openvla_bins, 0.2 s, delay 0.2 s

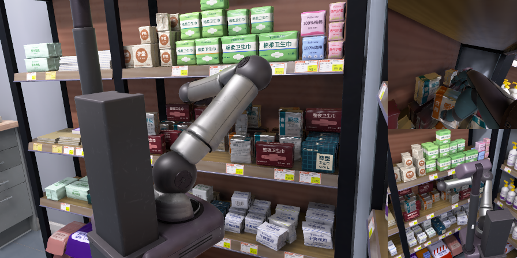R 182 -74 1275, 51 60 61, 84 -48 -24, 74, tips 15 2 124, 21 91 126, 4 91 125, -12 91 122, -27 91 108. Base. Camera 1330, -7 -97 -25

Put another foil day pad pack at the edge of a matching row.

128 128 128 128 128 128 196 128 128 128 128 128 128 128 128 128 128 128 128 128 128 128 128 128 128
